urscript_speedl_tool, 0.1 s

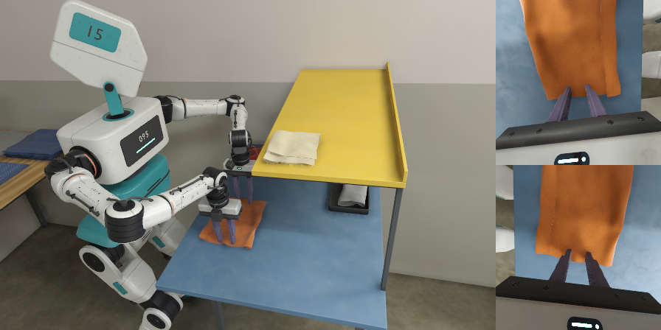R -143 827 888, 2 100 7, 96 0 -27, 36. L -85 827 1100, -2 100 -7, -96 0 27, 36. Base. Camera 841, -4 52 85, 100 9 0

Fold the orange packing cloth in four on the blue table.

speedl(in_tool([0.000, 0.000, 0.000, 0.03, -0.01, 0.00]), a=5) # right
rq_move(194) # right
speedl(in_tool([0.000, 0.000, 0.000, 0.00, 0.00, 0.00]), a=5) # left
rq_move(194) # left
set_base([0.000, 0.000, 0.00])
